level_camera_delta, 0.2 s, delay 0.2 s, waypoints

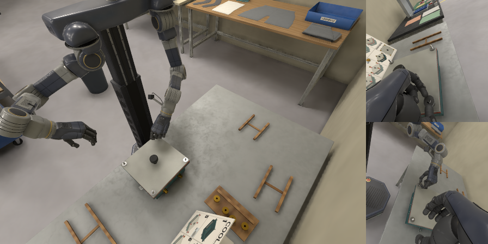R -419 595 422, 0 100 0, 85 1 53, 40, tips 15 19 124, 21 74 126, 4 74 125, -13 75 122, -28 76 109. L -182 798 587, -21 98 1, 38 7 92, 8, tips 18 -30 107, 18 -61 108, 7 -45 64, -10 -42 57, -22 -41 52. Base. Camera 916, -4 76 65, 100 5 0

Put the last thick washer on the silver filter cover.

R500500500500500500501t500500500i500499500m500500500r500500500l500500500 L500504500499500498492t500497498i501506498m500500500r500501501l500500500 B501500500
